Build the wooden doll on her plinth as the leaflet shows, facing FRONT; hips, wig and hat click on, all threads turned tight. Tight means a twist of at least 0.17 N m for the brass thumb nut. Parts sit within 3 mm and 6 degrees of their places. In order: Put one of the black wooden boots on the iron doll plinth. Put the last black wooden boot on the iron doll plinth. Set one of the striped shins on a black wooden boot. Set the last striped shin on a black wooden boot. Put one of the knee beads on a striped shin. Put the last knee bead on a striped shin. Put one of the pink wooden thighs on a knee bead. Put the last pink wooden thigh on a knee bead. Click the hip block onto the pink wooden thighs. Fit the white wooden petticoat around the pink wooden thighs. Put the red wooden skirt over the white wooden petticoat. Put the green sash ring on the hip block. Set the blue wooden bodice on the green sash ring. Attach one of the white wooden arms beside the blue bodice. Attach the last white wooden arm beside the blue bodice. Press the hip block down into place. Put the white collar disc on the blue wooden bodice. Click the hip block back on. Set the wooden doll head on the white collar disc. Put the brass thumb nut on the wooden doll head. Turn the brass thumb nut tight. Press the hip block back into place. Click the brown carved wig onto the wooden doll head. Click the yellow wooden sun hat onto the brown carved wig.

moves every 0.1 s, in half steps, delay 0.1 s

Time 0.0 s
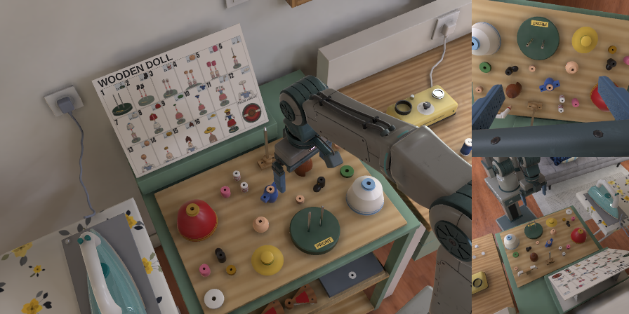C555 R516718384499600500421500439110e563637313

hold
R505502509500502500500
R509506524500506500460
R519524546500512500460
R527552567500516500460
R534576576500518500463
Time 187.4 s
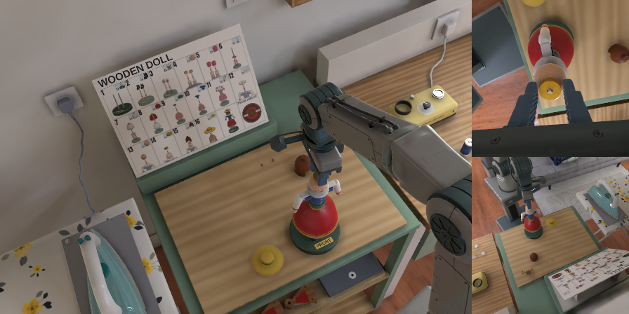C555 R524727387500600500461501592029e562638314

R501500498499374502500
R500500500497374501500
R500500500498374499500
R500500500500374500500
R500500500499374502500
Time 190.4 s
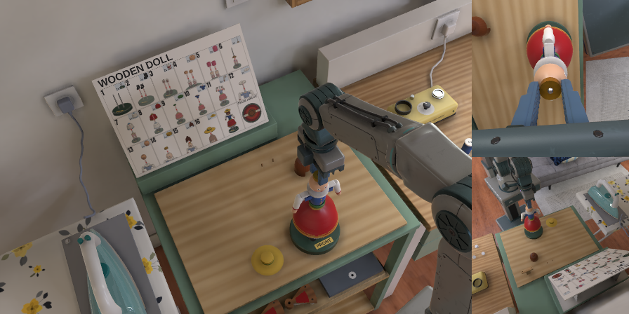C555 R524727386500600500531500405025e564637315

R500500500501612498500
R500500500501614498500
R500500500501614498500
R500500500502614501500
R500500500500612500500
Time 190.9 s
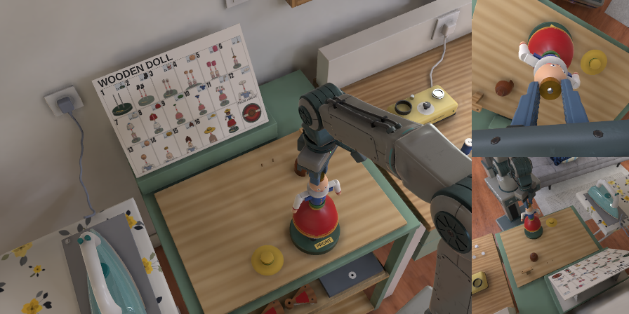C555 R525727386500600500438500421025e564637315

R500500500500602500500
R500500500501586498500
R500500500501560498500
R500500500500530500500
hold
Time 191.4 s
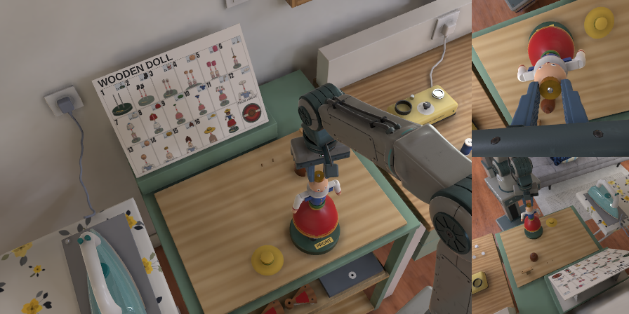C555 R524727386500600500402500482025e563638315

hold
R501500498500500500490
R501500498500504500500
R501500498500522500500
R500500500500540500500
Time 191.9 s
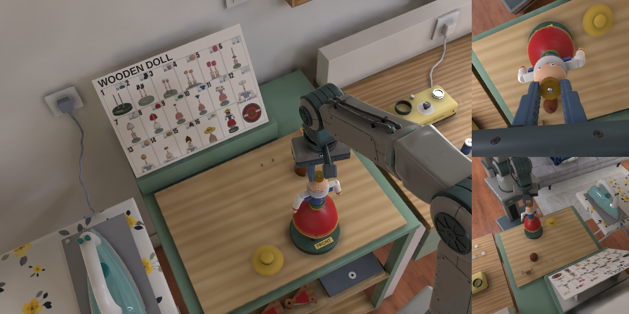C555 R525727386500600500401500486023e564637315

R500500500501552498500
R500500500501554498500
R500500500501556498500
R500500500500556500500
R500500500500556500500
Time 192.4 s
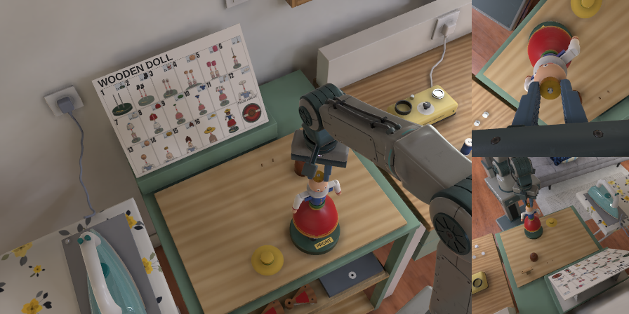C555 R524727386500600500405500530024e563637315

R500500500500552500500
R500500500500540500500
R500500500501528498500
R500500500501522498500
R501500498500520500500
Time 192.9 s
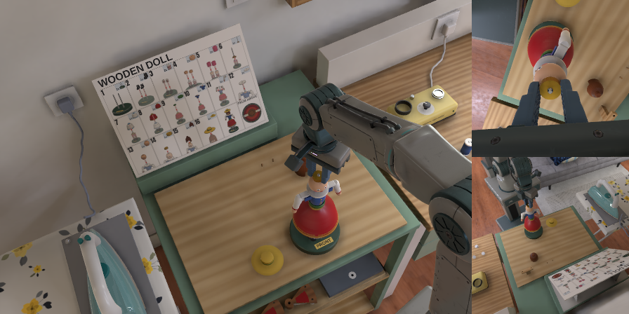C555 R524727386500600500421500561024e563637315

R501500498500518500500
R500500500500518500500
R500500500498518499500
R500500500500500500500
hold
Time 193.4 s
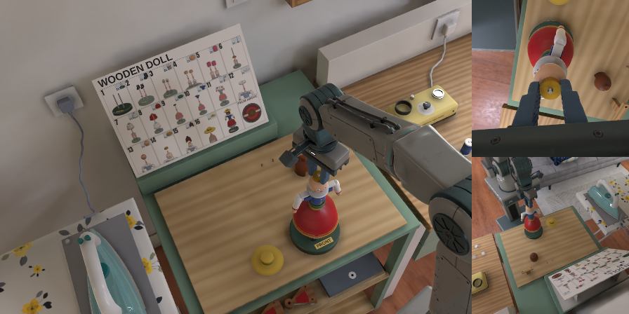C555 R524727386500600500431500572023e563637314

hold
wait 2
R500500500500502500500
R500500500500516500500
R500500500500532500500
R500500500500544500500
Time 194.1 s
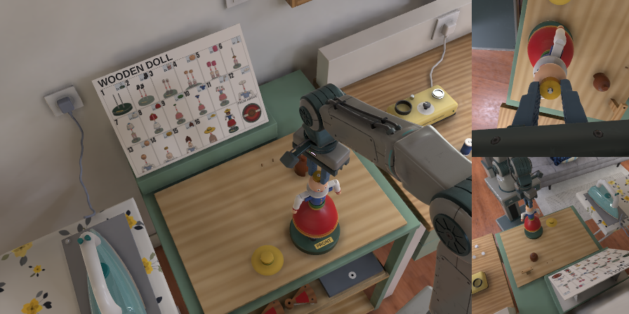C555 R524727386500600500431500572023e563637314

R500500500500546500500
R500500500500538500500
R500500500500528500500
R500500500500518500500
hold
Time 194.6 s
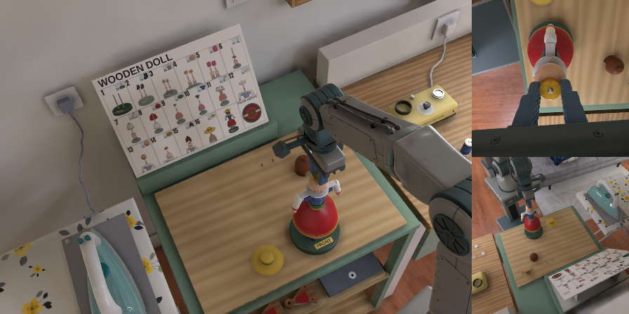C555 R524727386499600500457500590023e563637314

R500500500500496500500
R500500500500490500500
hold
hold
hold
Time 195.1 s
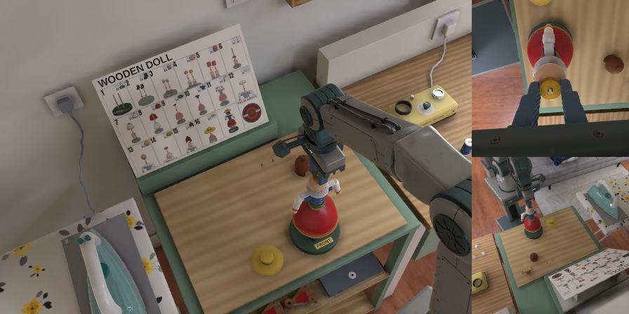C555 R524727386499600500457499590023e563637314

R501500498500498500511
hold
R500500500
hold
R500494500
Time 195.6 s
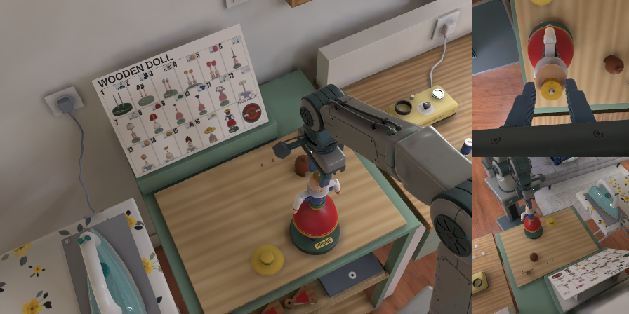C555 R525727386499600500456499590034e563637314

R500482500
R500474500499500497500
R499478502
hold
R501496503
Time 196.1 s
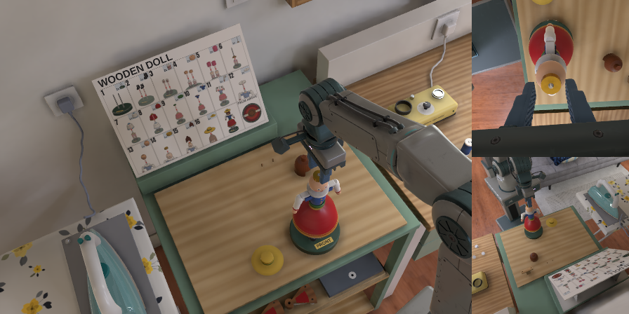C555 R524724386500600500456500590034e564637313

R502498501500500500466
hold
hold
hold
hold
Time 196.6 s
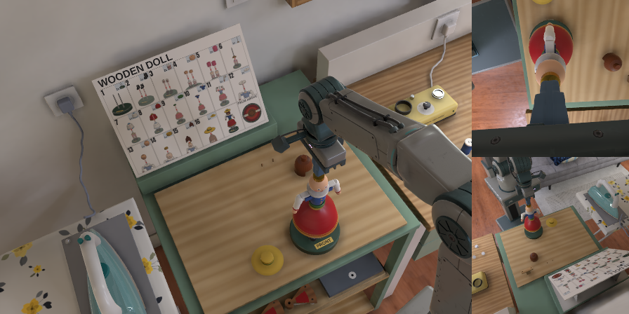C555 R525723387500600500456500590000e564637313

R500506500
R500512500
R500514500
R500514500
R500516500
R500522500498500499500
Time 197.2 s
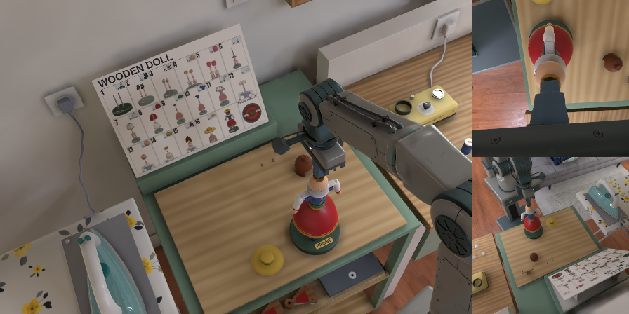C555 R525725387500600500456500590000e563637314

hold
R500524500
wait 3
R500520500
R500502500
R500484504498498499500
R497476521500484500500
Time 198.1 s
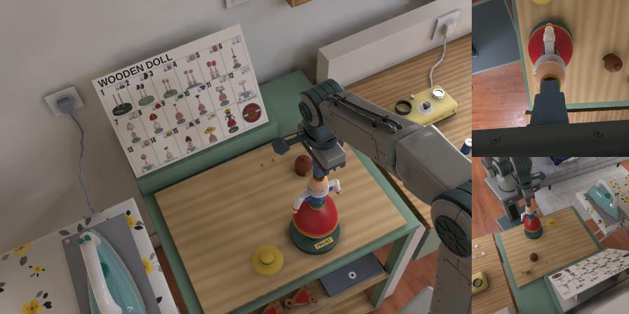C555 R525725387500600500456500590000e563637314

R497480540500466500500
R494508567498446499500
R492534586497434501536
R494556593499426502500
R495568594499424502500
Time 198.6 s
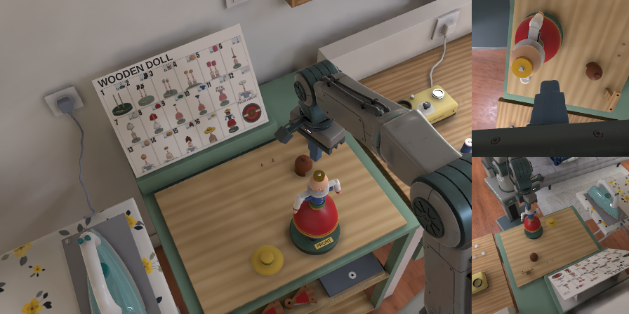C555 R523724399501600499429501570010e558640323

R494576592500426500500
R492582586500430500500
R495586581501434503500
R495590575501438503500
R495596570501444503500
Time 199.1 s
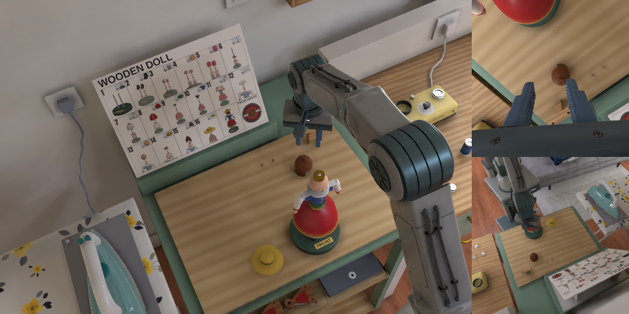C555 R522743421501600499401501515036e550652346

R495602561502450501500
R496606549502460501500
R496604538502468501500
R498586523500482500500
R500560511500492500500
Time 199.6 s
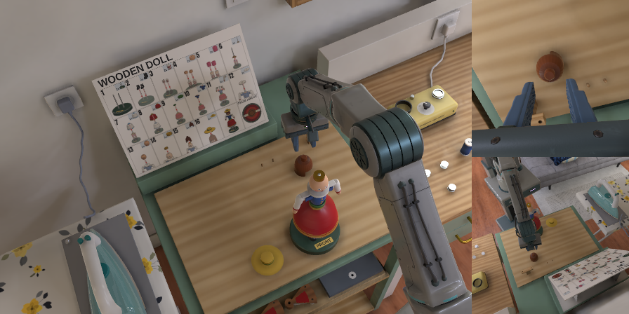C555 R521768435501600499403501475036e547667364

R499530502
R500510500502498501500
hold
hold
R501500498
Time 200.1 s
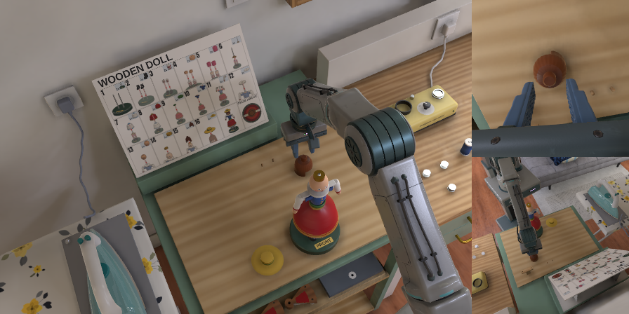C555 R521777437501600500404500471036e546671368

R500510500
R502524501500502500500
R502536501
R502538501
R500530500
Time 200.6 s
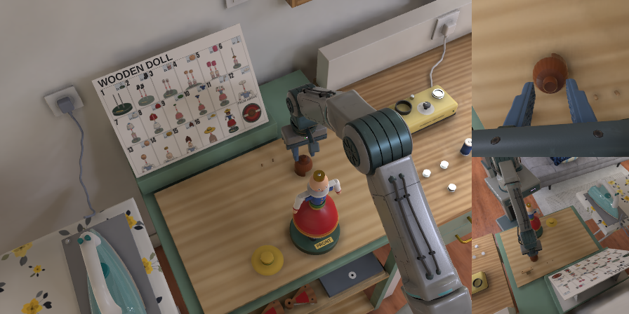C555 R521782437501600500404500472036e546673369

hold
hold
hold
R500500500500500500475
hold
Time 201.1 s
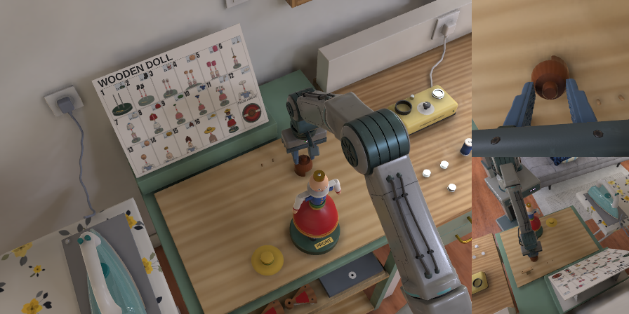C555 R521784437501600500404500472035e545675370

hold
hold
R500488500
R500466500500500500493
R500434496500502500500
R500408489500504500504
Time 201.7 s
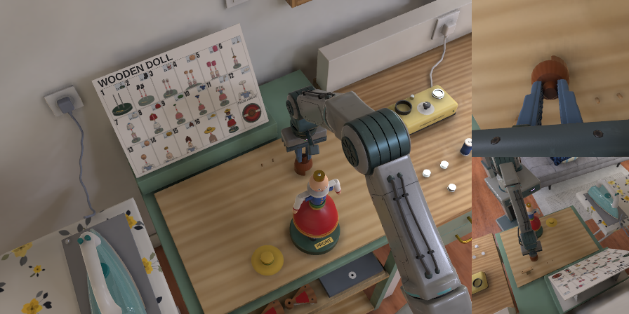C555 R521782437501600500404500472017e546674369

R500392480500508500500
R501388472500512500500
R500390465500516500500
R501392459500518500500
R501394452498520499500
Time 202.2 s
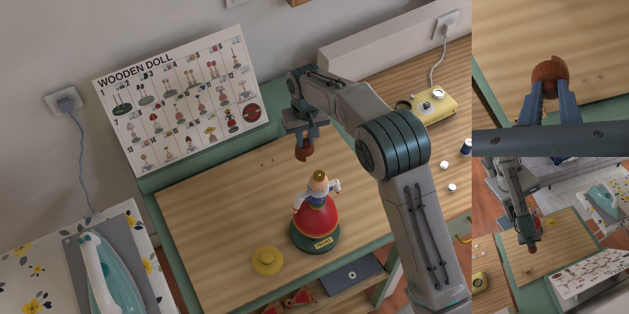C555 R521756432500600500402500480017e549660357

R502396446498522499500
R504398441498526499500
R504400436500526500500
R503404434500528500500
R501408428501530498500
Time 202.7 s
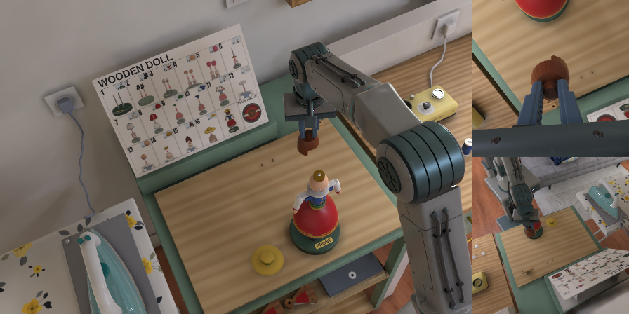C555 R522730418500600500400500500017e553647340

R502414426499532497500
R504418423498532499500
R505436430498530499500
R503458444500524500500
R501480463500516500500
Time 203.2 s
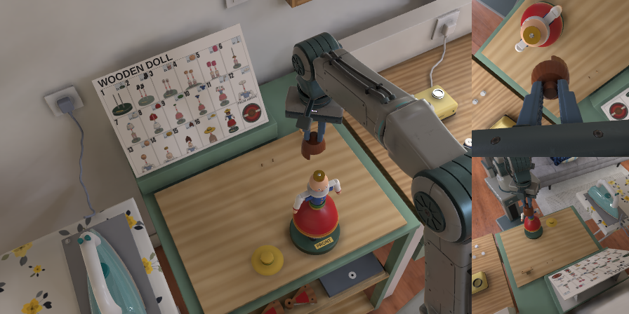C555 R523709399500600500404500526017e560639321

R500498480500508500500
R500504491498504499500
hold
hold
hold
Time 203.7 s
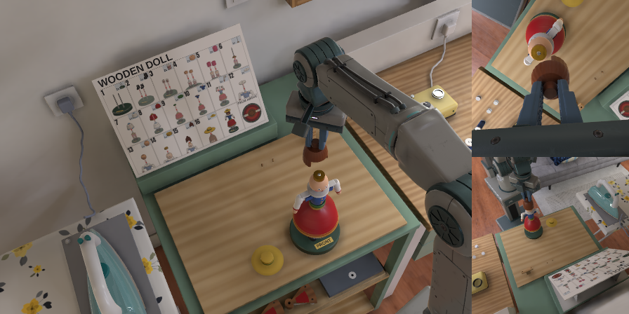C555 R523707394501600499406501534017e563638317

R504504480500504500500
R510508463500508500500
R510516458502508501500
R507524470502506501500
R503528484500504500500
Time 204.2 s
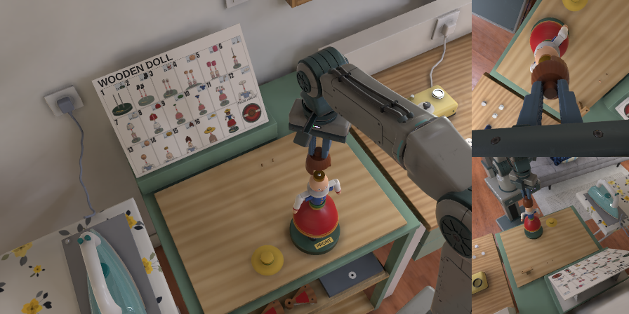C555 R524709388500600500407500538017e565637313

R502522495
R501518498
R500518500
R500520500
R500522500
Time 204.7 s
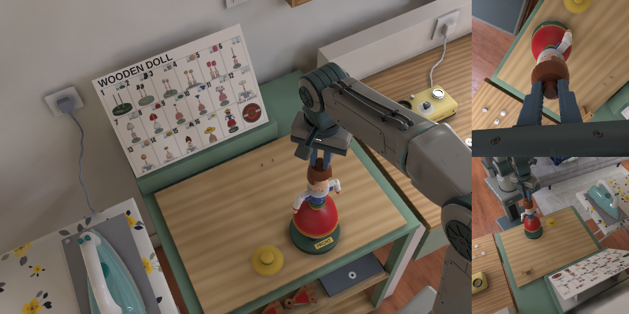C555 R525715386500600500408500540017e566637312

R500532500
R500538500
R500532500
R500522500
R500514500
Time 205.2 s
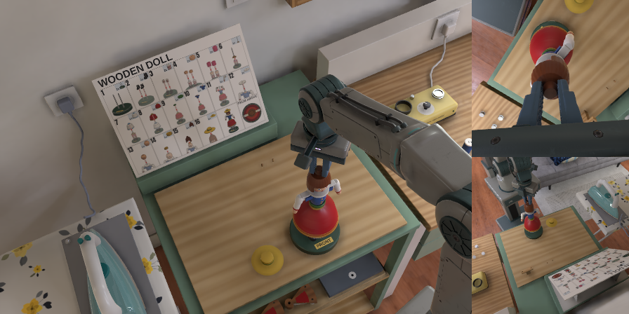C555 R525723386500600500408500540017e565637313

R500518500
R500522500
R500526500
hold
hold
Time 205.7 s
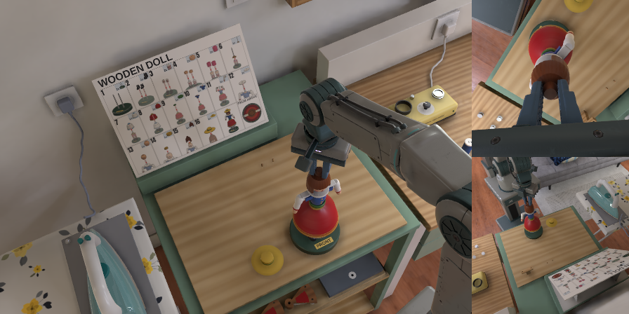C555 R525723386500600501408499540017e564637314

R500518500
R500510500
R500504500
R500500500
R500498500
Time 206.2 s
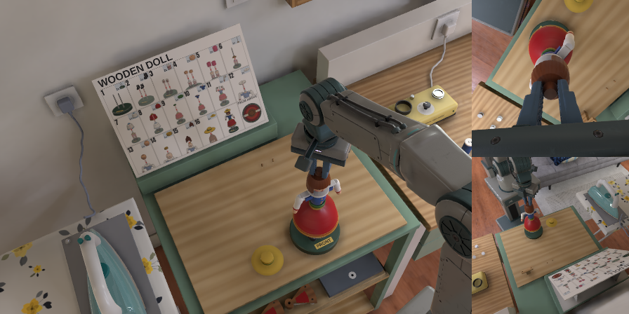C555 R525723386500600500408500540017e565637314

hold
hold
R500498500498500499510
hold
hold
hold
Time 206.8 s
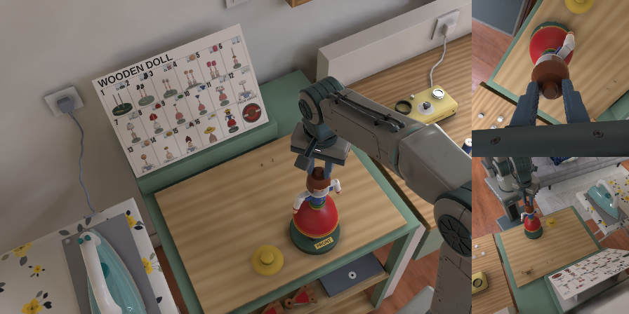C555 R525723386500600499408501540027e564637314

R501488498
R498470499
R486464492
R463476479500498500500
R441506465500496500524
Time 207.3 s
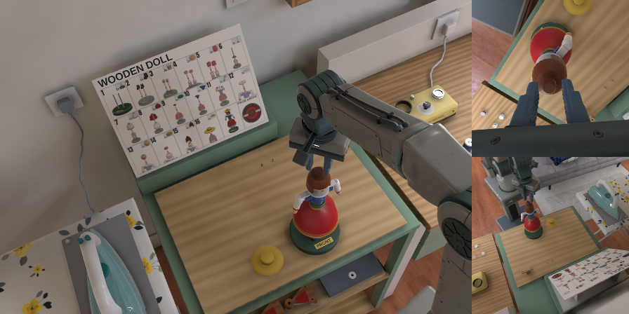C555 R523718385500600499408501540027e565637313

R425540456500496500500
R424570453500496500500
R429586458500496500500
R438596462
R447602468499498502500
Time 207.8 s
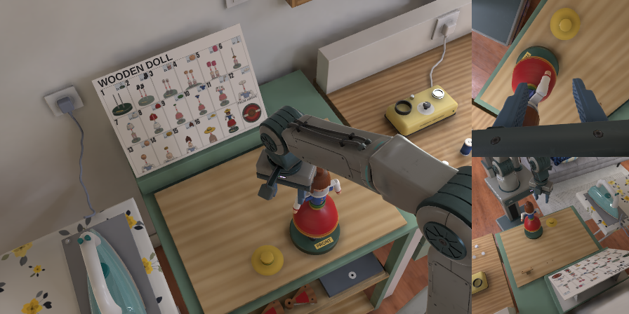C555 R505732375501600500407501536051e560638315

R456608472499498502500
R462612477
R470614480502498501500
R476616485
R483616488
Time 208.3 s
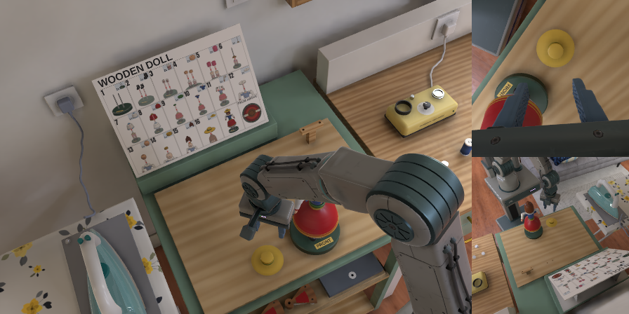C555 R495760369501600500406501535051e546643324

R488614492499498502500
R494600495
R497576497
R499546497
R501520498
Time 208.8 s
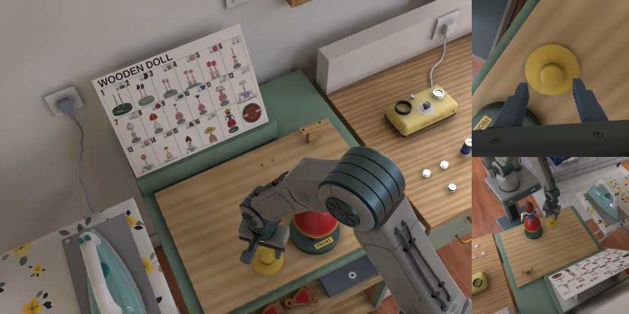C555 R493784367500600499406501534051e532653335

hold
hold
R498520504
R498542505
R500552504
R501544503
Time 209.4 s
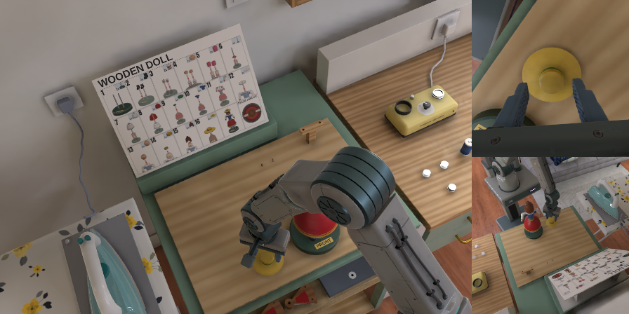C555 R492789368500600499406500534051e528657338

R500526500
hold
R500502500
R502500501500500500474
hold
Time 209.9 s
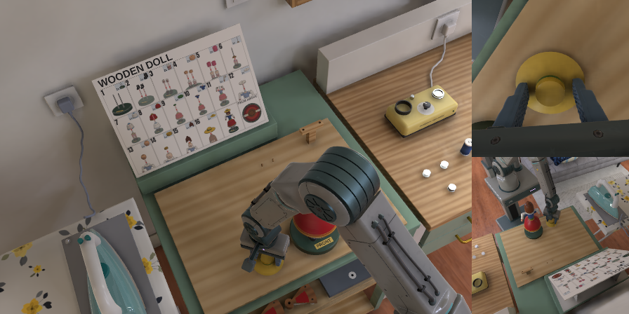C555 R492796368500600499406500534051e525661341

hold
hold
R500498500
R500480500
R500458500500500500490
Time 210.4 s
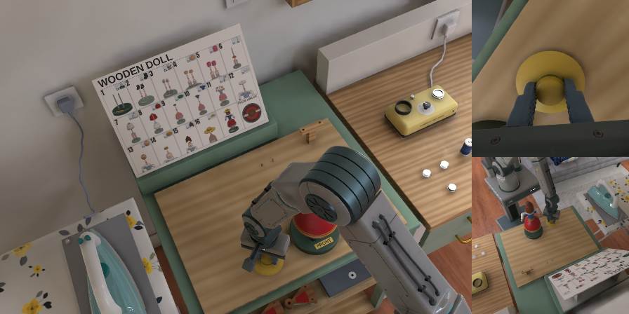C555 R493795368500600499406500534032e525660341

R501426503e541458472
R503406503501498498500e554450463
R506392507501494498500
R508390508500492500500
R510388511500490500500
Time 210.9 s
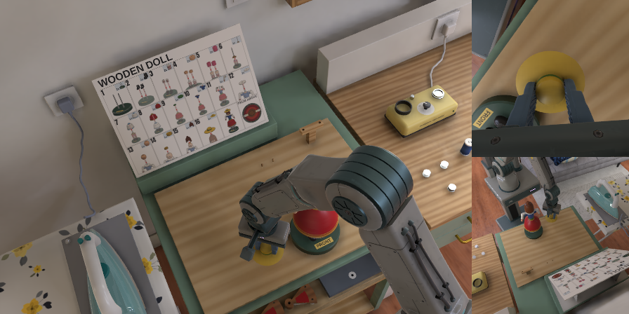C555 R493777369500600500405500532032e536651333

R514390513498488499500
R516392514498486499500
R519394517500484500500
R522394521500480500500
R525394522500478500500
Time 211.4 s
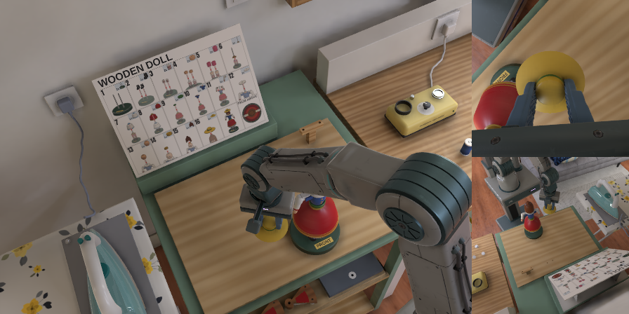C555 R497749372500600500402500522032e550642322

R530396526498476499500
R533400530498472499500
R535406531500470500500
R535416531500470500500
R532436527501474498500
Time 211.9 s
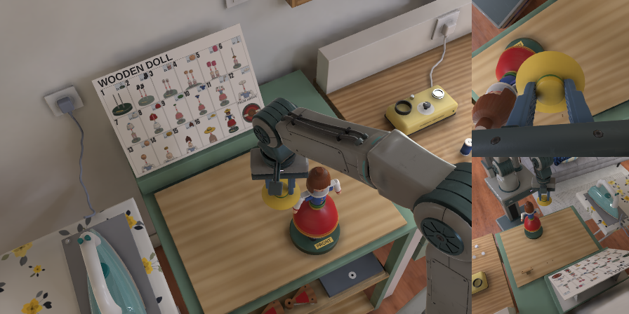C555 R503726377500600499400500502032e560638316

R523460521501480498500
R514484513500488500500
R508496506500492500500
R505502504
hold
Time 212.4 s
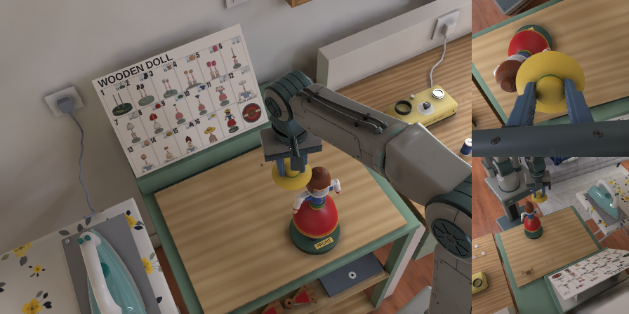C555 R510714382500600500401500484032e562638315

hold
hold
R524498506
R547496512
R571502516
R573512517
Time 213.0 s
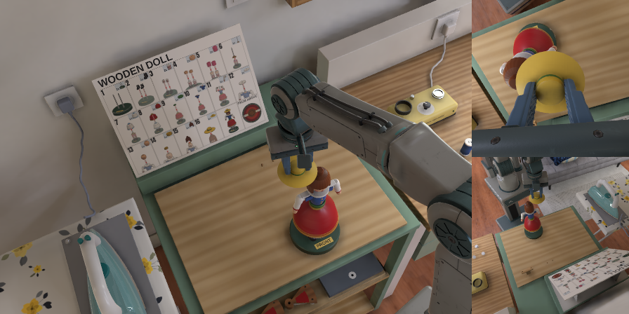C555 R514714384500600500401500483032e563637314

R552524512
R522528505
R504526502
R500522500
R500520500
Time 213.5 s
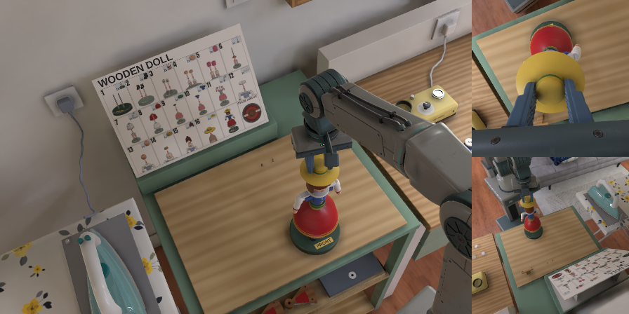C555 R525719386500600500401500483032e566637313

R501520498
R498518499
R500514500
hold
hold
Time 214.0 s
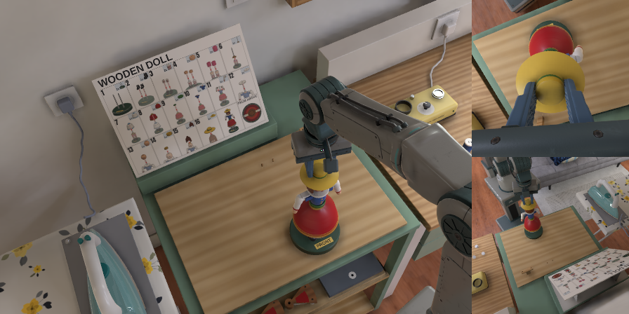C555 R525723387500600500401500483032e565637314

R500504500498500499500
R500500500
hold
R501498498
hold
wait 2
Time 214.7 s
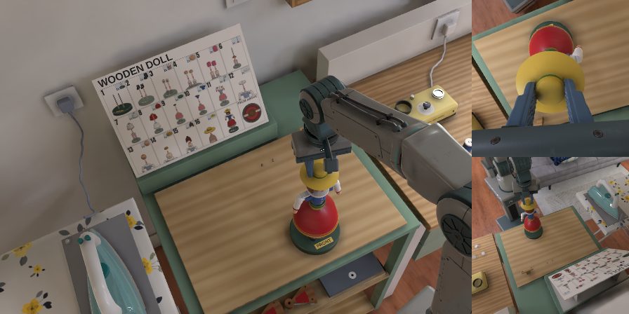C555 R525723387500600500401500483032e565637314

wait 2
R500498500500500500510
hold
R500498500
hold
R500490500
R500472500
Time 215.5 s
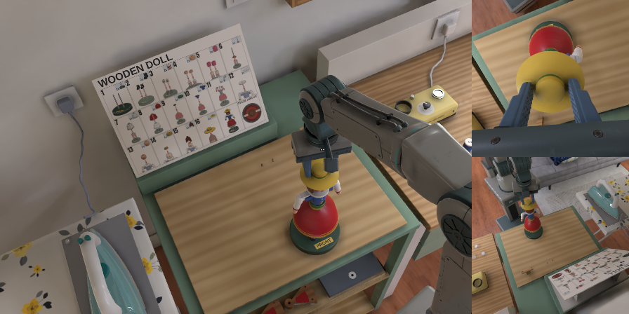C555 R525722387500600500401500483042e565637314

R504454491
R512444477
R523446458
R536454439
R537468436
